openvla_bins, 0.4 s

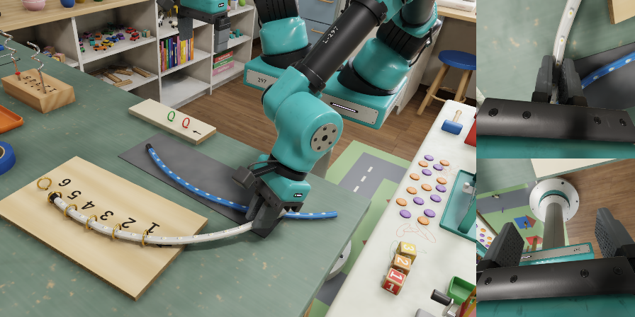R -81 -273 872, -7 81 59, -80 -40 45, 94. L 39 105 675, -39 83 39, -48 -55 69, 12. Camera 530, 7 -81 -59

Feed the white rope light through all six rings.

128 128 128 128 128 128 255 124 129 126 128 131 130 0
